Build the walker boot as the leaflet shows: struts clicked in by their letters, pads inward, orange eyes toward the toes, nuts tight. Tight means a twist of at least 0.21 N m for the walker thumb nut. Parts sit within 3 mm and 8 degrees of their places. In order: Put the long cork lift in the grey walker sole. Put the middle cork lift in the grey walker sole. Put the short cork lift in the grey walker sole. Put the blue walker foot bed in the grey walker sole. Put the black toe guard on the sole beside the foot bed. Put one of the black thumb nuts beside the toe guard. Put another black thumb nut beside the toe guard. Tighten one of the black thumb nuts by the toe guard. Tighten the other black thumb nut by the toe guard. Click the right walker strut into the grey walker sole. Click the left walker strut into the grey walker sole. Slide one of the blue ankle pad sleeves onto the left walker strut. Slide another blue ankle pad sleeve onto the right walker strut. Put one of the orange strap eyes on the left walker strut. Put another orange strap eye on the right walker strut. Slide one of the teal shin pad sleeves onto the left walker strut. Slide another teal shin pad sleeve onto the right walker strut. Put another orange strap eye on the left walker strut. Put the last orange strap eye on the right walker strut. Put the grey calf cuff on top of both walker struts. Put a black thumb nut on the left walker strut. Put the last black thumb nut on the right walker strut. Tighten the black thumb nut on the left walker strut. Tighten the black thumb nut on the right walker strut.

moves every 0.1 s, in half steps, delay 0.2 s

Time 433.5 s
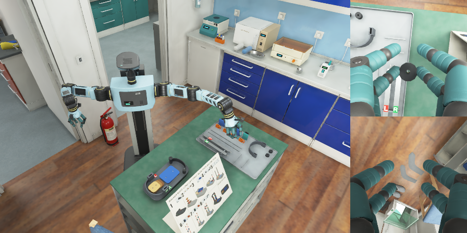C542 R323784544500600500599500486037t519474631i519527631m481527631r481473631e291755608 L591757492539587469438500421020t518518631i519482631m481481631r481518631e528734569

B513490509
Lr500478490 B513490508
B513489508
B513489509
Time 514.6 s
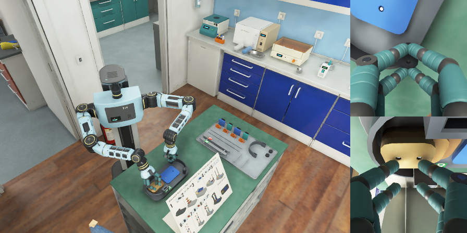C542 R467807435544581461567500575024t518480631i519520631m481520631r481480631e370763481 L489807487500600500410500544000t519505630i519493630m481493630r481505630e520747556

L498500500500656500500
L498500500502648500500r500485492
Rt501499500 L498498500502608500500t499497498i500509495m500508496r500491495
Lt499505500i500498499m500498499r500502499
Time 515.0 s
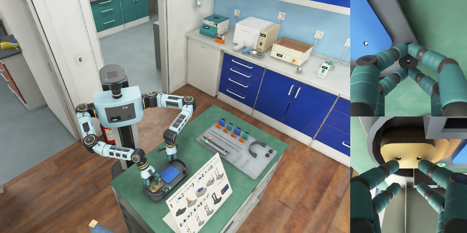C542 R467807435544581461567500575024t518480631i519520631m481520631r481480631e370763481 L489807487500600500476500597000t519505630i519493630m481493630r481505630e520747556

L498498500500522500500t499510502i500491501m500491501r500510501
Lt500511501i500490501m500490501r500511500
Lt500510501i500490501m500490501r500511500
Lt500504500i500495500m500495500r500506500
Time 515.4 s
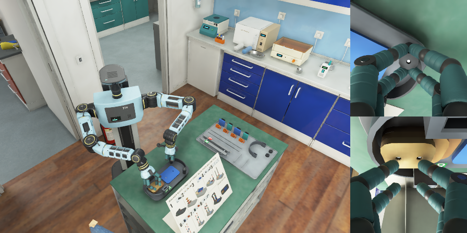C542 R467808435544581461566500575024t519480631i519520631m481520631r481480631e370763481 L489807487500600500523500597006t518511631i519489630m481489630r481510631e520747556

Lm500499500r500502500
L498500500500492500500t500499500
L498500500500450500500t500499500i500501500r500499500e498496496
L498500500500404500500
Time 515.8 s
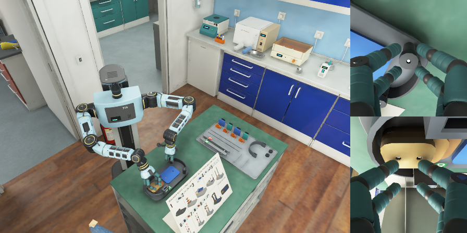C542 R467808435544581461566500575024t519480631i519520631m481520631r481480631e370763481 L489807487500600500523500597019t519518631i519483631m481483631r481518631e520747556

L498500500500366500500
L498500500500350500500e498492498
L500500500500346500500
Rt501499501 L500500500500346500500
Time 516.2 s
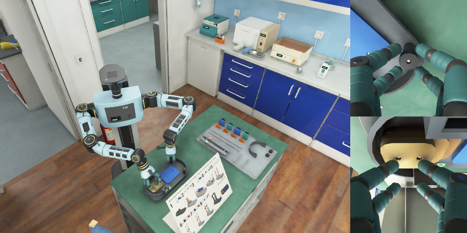C542 R467808435544581461566500575024t519480631i519520631m481520631r481480631e370763481 L489807487500600500482500598017t519517631i519483631m481483631r481517631e520747556

Ri500502501 L498500500500346500500
L498500500500344500500
L498500500500344500500
L498500500500344500500e500496500
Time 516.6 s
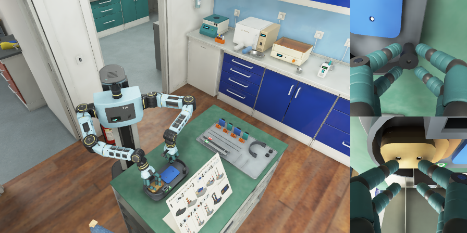C542 R467807435544581461566500575024t519480631i519520631m481520631r481480631e370764481 L490807487500600500413500550017t519517631i519484631m481483631r481517631e520746556

L498500500500346500500
L498498500500346500500
L498500500500344500500
L498500500500344498500e498496496
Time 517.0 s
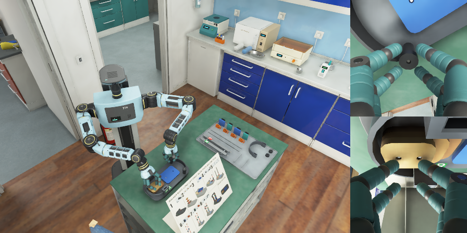C542 R467807435544581461566500575024t519480631i519520631m481520631r481480631e370763481 L489807487500600500406500465017t519517631i519484631m481483631r481517631e520746556

L498500500500344498500
L498498500500346500500
Rt500498500i500501500 L498498500500346500500e498492498
L500498500500344500500
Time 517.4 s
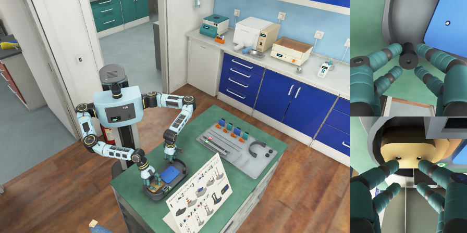C542 R467807435544581461566500575024t519480631i519520631m481520631r481480631e370763481 L489807487500600500478500402017t519517631i519484631m481483631r481517631e520746556

L500500498502344500500
L498500500502344500500
Ri500502501 L498500500500346500500
L498500500500346500500e498492498
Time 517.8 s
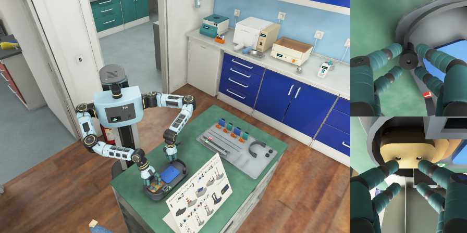C542 R467808435544581461567500575024t518480631i519520631m481520631r481480631e370763481 L490807487500600500561500421017t519517631i519484631m481483631r481517631e520745556

Rt501499501 L498500500500344500500
L498498500500344500500t500495500i500504500m500504500r500496500
L498500500500344500500
L498498500500354500500t500495500i500504500m500504500
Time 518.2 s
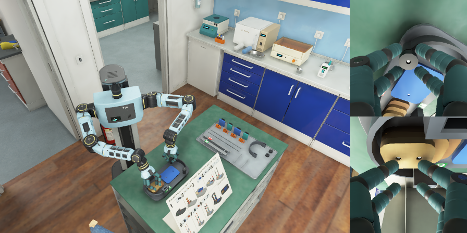C542 R467808435544581461567500575024t518480631i519520631m481520631r481480631e370763481 L490807487500600500599500486017t519517631i519484631m481483631r481517631e520744556

L498500500500394500500t500495500i500504500m500505500r500496500
L498500500500440500500t500495500i500504500r500496500
Lt500495500i500504500m500504500
Lt500495500i500504500m500505500r500496500
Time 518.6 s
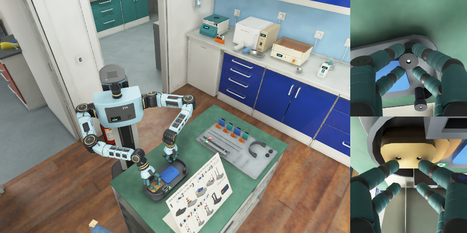C542 R467808435544581461567500575024t519480631i519520631m481520631r481480631e370763481 L489807487500600500575500566006t519510631i519488631m481488631r481512631e520744556

Lt500500499i500505500r500496500
Lt500501499i500505500m500499500r500496500
Lm500499500r500495500
Lt500497499i500503498m500504498r500497498
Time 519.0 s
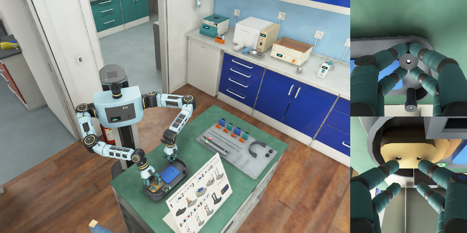C542 R467808435544581461566500575024t519480631i519520631m481520631r481480631e370763481 L489807487500600500571500570000t519508632i519491631m481491631r481509631e520744556

Ri500501501 L500500500500528500500t500493498i500508496m500511496r500492496
L498500500500574500500t500489496i500514492m500517492r500486492e500498500
L498500500500618500500t500489495i500517491m500517492r500484492
L498498500500644500500i500516492
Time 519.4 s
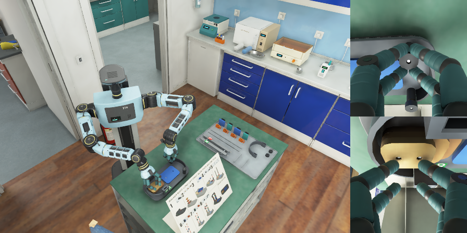C542 R467808435544581461566500575024t519480631i519520631m481520631r481480631e370763481 L489807487500600500573500568000t519508631i519493631m481492631r481508631e520745556

Rt500498501 L498498500500652500500
L500498500500654500500e500498500
L498498500500656500500r500486493
L498498500500656500500
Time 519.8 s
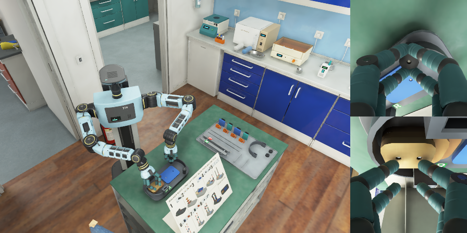C542 R467808435544581461566500575024t519480631i519520631m481520631r481480631e370763481 L489807487500600500600500503000t519505630i519493631m481495630r481507630e520745556

Rt501498501 L498498500500656500500
L498498500500656500500
Ri500502501 L498498500498656500500e498500496
L498498500498656500500
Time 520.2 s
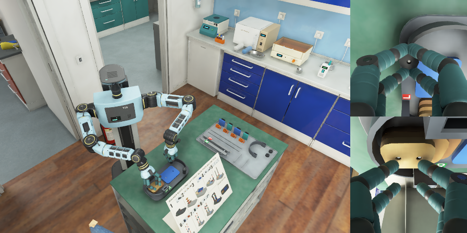C542 R467807435544581461567500575024t518480631i519520631m481520631r481480631e370763481 L489807487499600500558501418000t519505630i519493631m481495630r481507630e520746556

L498498500498656500500
L498498500500654500500
L498498500500654500500
L498498500500656500500e500500500
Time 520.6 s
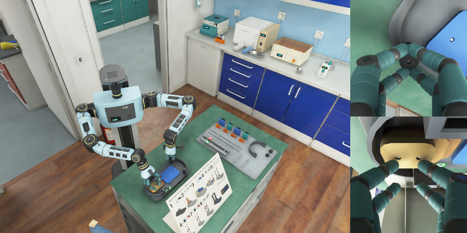C542 R467807435544581461566500575024t519480631i519520631m481520631r481480631e370763481 L490807487500600500474500404000t519505630i519493631m481495630r481507630e520746556

L498498500498656500500
L498498500498656500500
L498496500500656500500
L498498500500656500500e500498500
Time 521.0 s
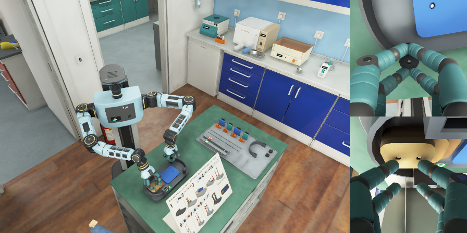C542 R467807435544581461566500575024t519480631i519520631m481520631r481480631e370763481 L490807487500600500409500459000t519505630i519493631m481495630r481507630e520746556

Rt501499500 L498498500500656500500
Ri500503501 L498498500500654500500
L498498500500654500500
L498498500500656500500
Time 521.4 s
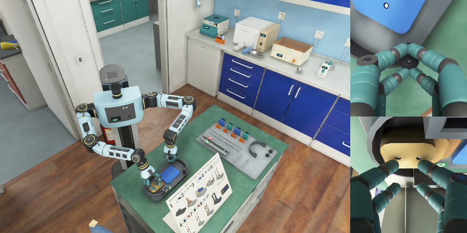C542 R467807435544581461566500575024t519480631i519520631m481520631r481480631e370763481 L490807487500600500406500534000t519505630i519493631m481495630r481507630e520746556

L498496500500656500500e500498500
L498496500500656500500
L498496500500630500500t499494497i500513493m500511494r500488494
L498496500500582500500t499501500i500504497m500502498r500496498
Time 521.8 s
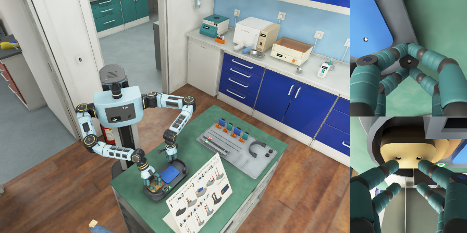C542 R467808435544581461566500575024t519480631i519520631m481520631r481480631e370763480 L489807486500600500466500594000t519505630i519493631m481495630r481507630e520747556

L500498500500538500500t499509501i500494500m500492501r500506500
Lt499511501i500490500m500488501r500509501
Lt499511501i500490501m500488501r500510501
L498498502t500509501i500491501m500490501r500509501
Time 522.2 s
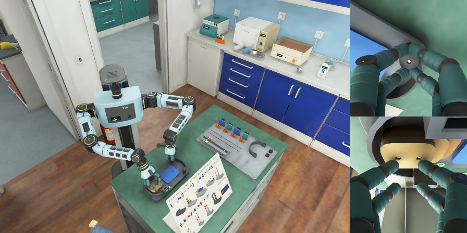C542 R467808435544581461566500575024t519480631i519520631m481520631r481480631e370763480 L489807486500600500522500597000t519507630i519492630m481494630r481508630e520747556

Lt500503500i500497500m500497500r500504500
Lt500499500r500501500
L498500500500474500500t500498500i500501500r500499500
L500500500500430500500
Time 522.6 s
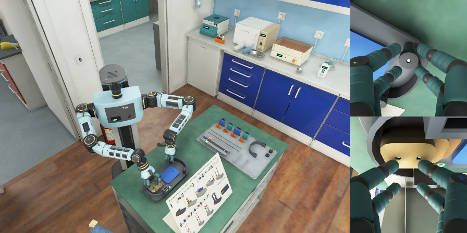C542 R467808435544581461566500575024t519480631i519520631m481520631r481480631e370763481 L489807487500600500524500597020t518519631i519482631m481482631r481518631e520747556

L500500500500388500500
L498500500500362500500e498496496
Rt500499501 L498500500500354500500
L498500500500350500500
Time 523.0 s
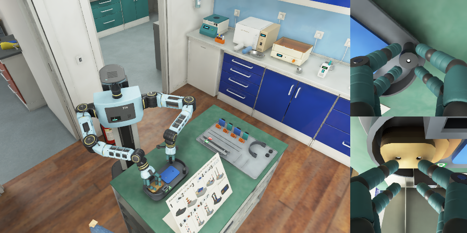C542 R467808435544581461566500575024t519480631i519520631m481520631r481480631e370763481 L490807487500600500484500599018t518517631i519483631m481483631r481517631e520747556

L498498500500350500500
Rt501499501i500503501 L498498500500350500500e498492498
L498500500500352500500
L498500500500352500500
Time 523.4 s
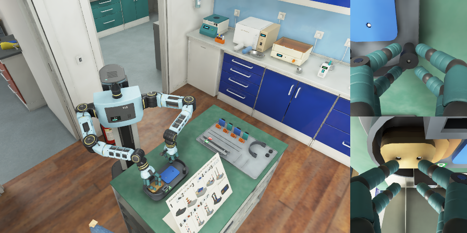C542 R467808435544581461567500575024t518480631i519520631m481520631r481480631e370763481 L489807487500600500422500562017t518517631i519483631m481483631r481517631e520747556

L498500500500352500500
L498498500500350500500
L498498500500350500500
L498500500500350500500e498496496
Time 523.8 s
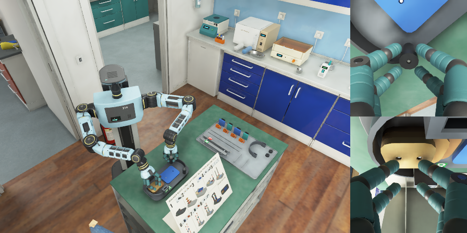C542 R467807435544581461567500575024t518480631i519520631m481520631r481480631e370763481 L489807487500600500404500473017t518517631i519483631m481483631r481517631e520746556

L498500500500352500500
Rt501498500 L498500500500352500500
L498500500502352500500
L500500500502350500500e498496496
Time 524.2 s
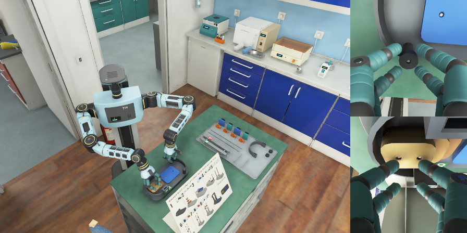C542 R467807435544581461567500575024t518480631i519520631m481520631r481480631e370763481 L489807487500600500447500415017t518517631i519483631m481483631r481517631e520746556

L500500500502350500500
L498498500500350500500
L498500500500350500500e498492498
L498500500500352500500
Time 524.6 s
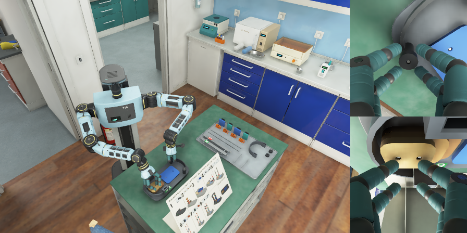C542 R467808435544581461566500575024t519480631i519520631m481520631r481480631e370763481 L490807487500600500529500404017t518517631i519483631m481483631r481517631e520745556

L498500500502352500500t500495500i500505500m500505500r500495500
L498498500502352500500
L498500500500376500500t500495500i500506500r500495500
L498500500500420500500t500495500i500506500m500505500r500495500
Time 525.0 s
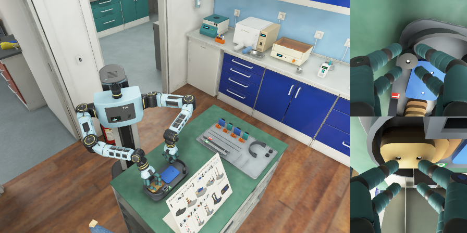C542 R467808435544581461566500575024t519480631i519520631m481520631r481480631e370763481 L490807487500600500591500458016t518516631i519484631m481483631r481516631e520745556

Rt501499501 Lt500495500i500506500m500505500r500495500
Lt500495500i500506500r500495500
Lt500500499i500506500m500505500r500495500
Lt500498499i500504498m500503499r500497499
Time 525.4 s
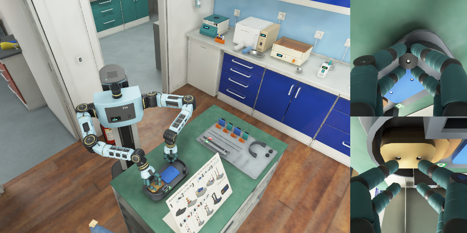C542 R467808435544581461566500575024t519480631i519520631m481520631r481480631e370763481 L489807487500600500599500512004t518510631i519490632m481489631r481510631e520745556

Lt500494497i500509495m500509496r500492496
Lt500489495i500514492m500513493r500487493
L500498500500508500500t500492497i500511495m500511495r500489495
L500498500500546500500t500493497i500511495r500490495
L500498500500592500500e498498496
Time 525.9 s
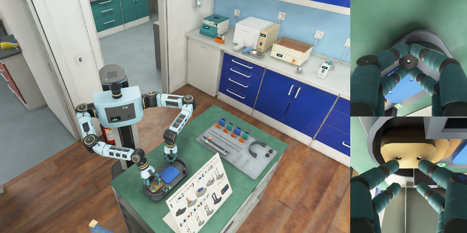C542 R467807435544581461566500575024t519480631i519520631m481520631r481480631e370763481 L489807487500600500599500512000t519507630i519494631m481493630r481506630e520745556

L498498500500626498500
L498498500500642498500t500493497i500512494m500511495r500489495
L498498500500646500500t500492497i500514493m500512494r500488494
L498498500500648500500t499491496i500515492m500514493r500486493e500500500
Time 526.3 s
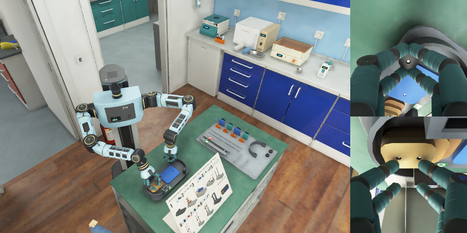C542 R467807435544581461566500575024t519480631i519520631m481520631r481480631e370763481 L489807487500600500593500464000t519506630i519494631m481493630r481506630e520745556

L500498500500648500500
L500498500500648500500i500516492
L500498500500648500500
L500498500500648500500e500498500
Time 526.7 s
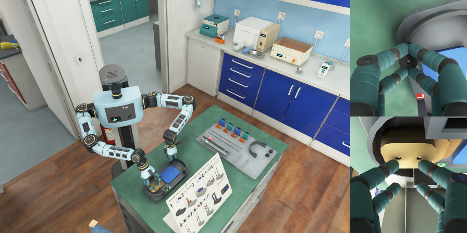C542 R467807435544581461566500575024t519480631i519520631m481520631r481480631e370763481 L489807487500600500536500407000t519506630i519494631m481493630r481506630e520745556

L498498500498648500500
L498498500498648500500
L498498500500648500500
Rt500498500 L498498500500648500500
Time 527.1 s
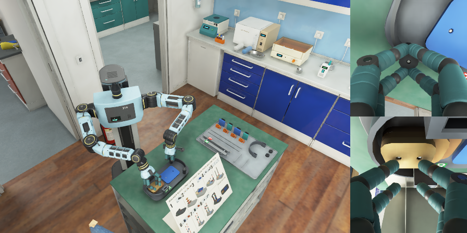C542 R467807435544581461566500575024t519480631i519520631m481520631r481480631e370763481 L489807487500600500464500407000t519506630i519494631m481493630r481506630e520745556

L498498500500650500500e500498500
L498498500500642500500t500492496i500515492
L498498500500602500500t500498498i500507495m500506496r500494496
L498498500500556500500t500511501i500492500m500492500r500509500
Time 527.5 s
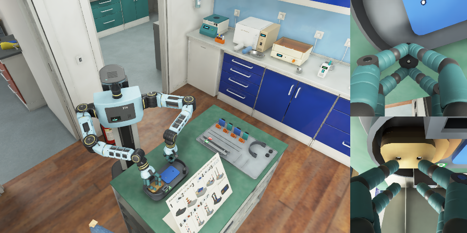C542 R467808435544581461566500575024t518480631i519520631m481520631r481480631e370763481 L490807487500600500403500474000t519506630i519494631m481493630r481506630e520746556

Lt499518501i500482500m500482501r500519501
Lt499521502i500480501m500480502r500520501
Rt501499501 Lm500483501r500516501
Lt500506500i500492500m500492500r500507500
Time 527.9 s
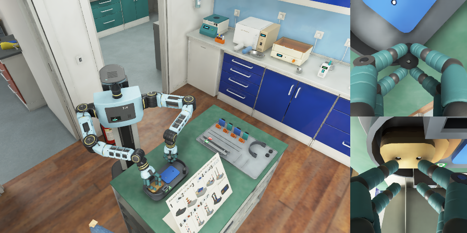C542 R467808435544581461567500575024t518480631i519520631m481520631r481480631e370763481 L490807487500600500400500508009t519513630i519488630m481488630r481512630e520746556

Lt500501500i500498500m500498500
hold
hold
L500500508506502500500
L501500516512504499500
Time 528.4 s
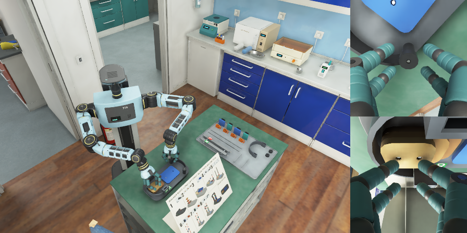C542 R467808435544581461566500575024t519480631i519520631m481520631r481480631e370763481 L489807487500600500400500509036t518526631i519474631m481474631r481526631e520746556

L501500522516506499500
L501498522518506497500
L501498516
L502498510508502498500
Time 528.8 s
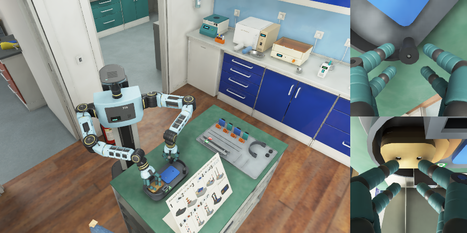C542 R467808435544581461566500575024t519480631i519520631m481520631r481480631e370763481 L490807490501600507401500511036t518526631i519474631m481474631r481526631e520746555

L500500504
Lt500495500i500505500m500505500r500495500
Rt501498501
Lt500495500i500505500m500505500r500495500
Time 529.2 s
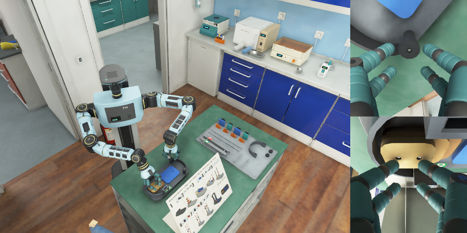C542 R467808435544581461566500575024t519480631i519520631m481520631r481480631e370763481 L490807491501599511401500512035t518525631i519474631m481475631r481526631e520746555

Lt500495500i500505500m500505500r500495500
Lt500495500i500505500m500505500r500495500
Lt500500499i500505500m500505500r500495500
Lt500501500i500500499m500505500r500495500
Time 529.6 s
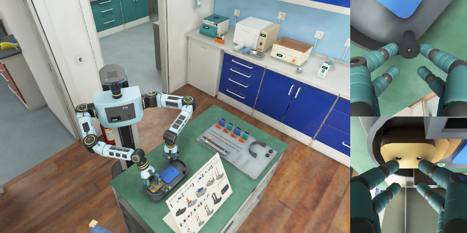C542 R467808435544581461566500575024t519480631i519520631m481520631r481480631e370763481 L490807491501599511401500512024t518520632i519480631m481481631r481520631e520746555

Li500500499m500505500r500495500
Lm500505500r500495500
Lm500505500r500495500
Lm500505500r500495500
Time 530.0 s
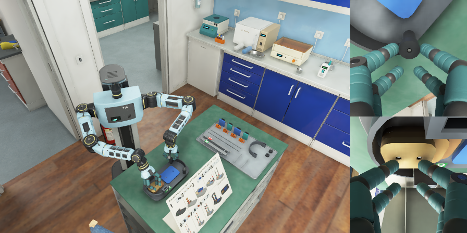C542 R467808435544581461566500575024t519480631i519520631m481520631r481480631e370763481 L490807491501599511401500512026t518522632i519480631m481486631r481514631e520746555

Lm500505500r500495500
Ri500503502 Li500499500m500505500r500495500
Lm500505500r500495500
Lt500498499i500501500m500501500r500499500
